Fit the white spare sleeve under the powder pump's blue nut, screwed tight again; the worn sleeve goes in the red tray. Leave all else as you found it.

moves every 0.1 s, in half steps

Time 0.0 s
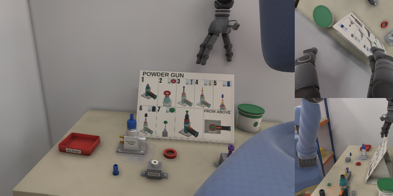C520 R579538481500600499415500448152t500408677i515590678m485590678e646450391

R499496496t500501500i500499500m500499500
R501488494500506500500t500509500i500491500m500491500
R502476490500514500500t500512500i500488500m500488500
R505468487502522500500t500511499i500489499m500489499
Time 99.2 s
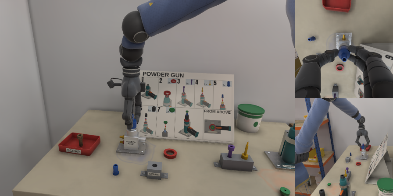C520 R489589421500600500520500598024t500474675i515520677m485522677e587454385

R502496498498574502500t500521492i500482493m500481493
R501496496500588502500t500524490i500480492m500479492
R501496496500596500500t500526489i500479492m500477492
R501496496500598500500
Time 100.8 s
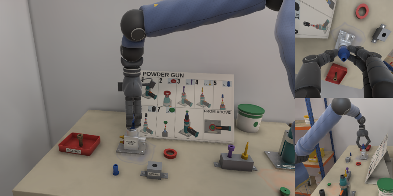C520 R489589421501600499510499401024t500474676i515520677m485521678e596474405

R497496495502592502500
R499496496502592502500
R499496496500594500500
R498496498500596500500
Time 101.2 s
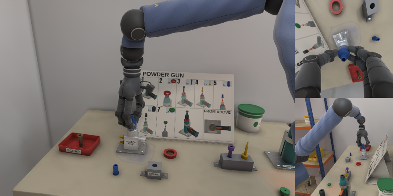C520 R489589421501600500444500417024t500474676i515519677m485521678e596477407

R496496497500596500500
R498496498500596502500
R498496498500584502500e501506504
R498496498500570500500e496484489
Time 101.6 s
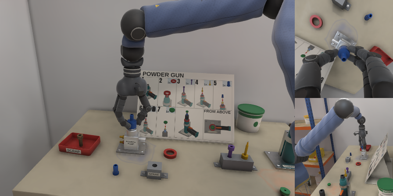C520 R489589421500600499404500473024t500474676i515519677m485521678e596478408

R498496498502562500500e491476482
R500496498502560500500
R500496498500560500500
R500496498500562500500
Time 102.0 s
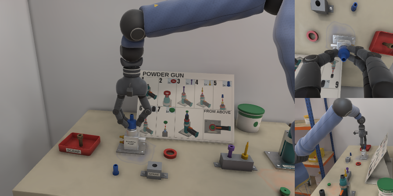C520 R489589421500600500401500512024t500474676i515519677m485521678e596477407

R500496498500562500500
R500496498500562502500
R500496498500562500500i500482493e500500500
R504498503500560500500i500485494m500475490e494482487
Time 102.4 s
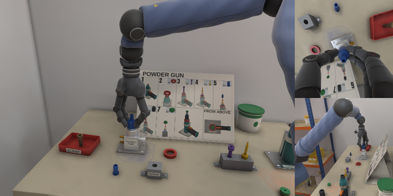C520 R488589420500600500418500557022t500474676i515514677m485523678e596477407

R504496503500540500500
R506496503500518500500i500489495m500473489
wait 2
Rt500521491i500489494m500480493
Rt500508497i500496498m500492498
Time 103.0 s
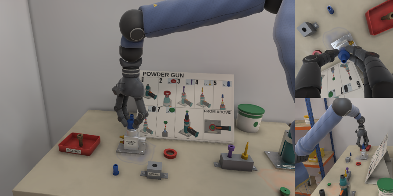C520 R488589420500600499422500562023t500474676i515514676m485525678e596476407

Rt500499500i500501500m500501500
Rt500498500i500502500m500501500
Rt500497500i500503500m500502500
Rt500496500i500504500m500503500
Rt500488500i500520500m500511499
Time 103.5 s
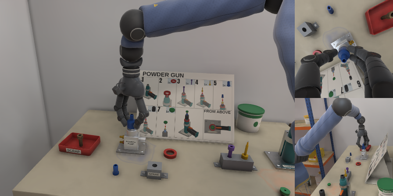C520 R489589421500600499422500563032t500469676i515520677m485528679e596477407

Ri500525500m500511499
Rt500493501i500524500
Ri500509501m500504500
R499494496i500500501
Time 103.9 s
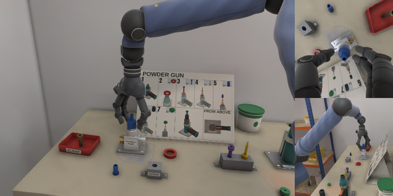C520 R489589421500600499423501563057t500460677i515542678m485538678e596476407

R501476496i500496500
R501454496i500497500
R501430496i500498500
R501414496
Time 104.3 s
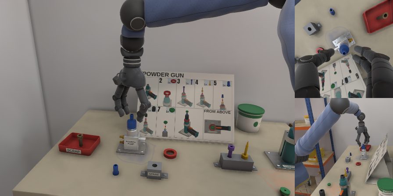C520 R489578421500600499423500563055t500460677i515539678m485538678e597473403

R500404498
R500408498
R500422498
R501438496
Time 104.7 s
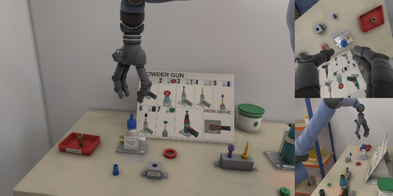C520 R489560421500600499423500563055t500460677i515538678m485538678e598465395

R501464496
R500484498
hold
hold
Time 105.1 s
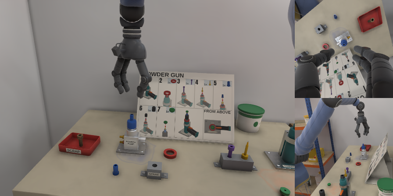C520 R489558421500600499423501563055t500460677i515538678m485538678e597462393

R501498496
hold
hold
hold
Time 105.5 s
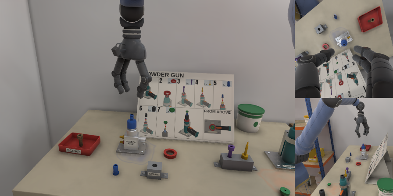C520 R489558421500600499423501563055t500460677i515538678m485538678e597462393

hold
hold
hold
hold
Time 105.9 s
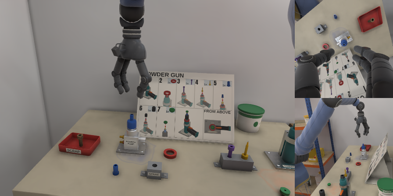C520 R489558421500600499423501563055t500460677i515538678m485538678e597462393

done
